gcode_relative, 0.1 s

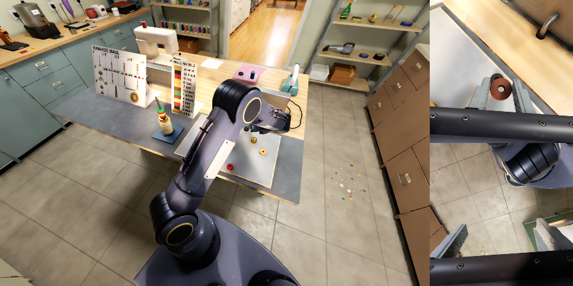R 179 -280 349, 0 0 -100, 0 100 0, 110. L 625 220 71, 39 59 -70, 84 -55 0, 35. Camera 34 42 653, 51 36 -78, 57 -82 0

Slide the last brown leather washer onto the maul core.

T1 G91 G1 X-0.3 Y0.3 Z0.1
T2 G91 G1 X-11.7 Y16.5 Z10.0 A0.0 B-0.2 C1.9 S1.0
